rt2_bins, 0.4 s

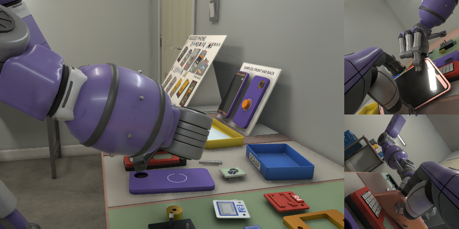R 405 -203 49, 20 69 -70, -29 72 63, 0, tips 15 38 123, 17 56 125, 6 45 63, -10 43 56. L 438 -164 44, 24 -60 -76, -29 71 -65, 79, tips 16 -1 125, 24 -95 125, 6 -95 125, -10 -41 65. Base. Camera 262 -834 268, 28 93 -25, 96 -28 1

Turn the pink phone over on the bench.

0 128 129 128 126 128 128 255 128 128 128 128 128 128 128 128 128 128 128 128 119 160 154 131 126 127 26 128 126 129 128 128 128 128 128 128 128 128 129 128 128 128
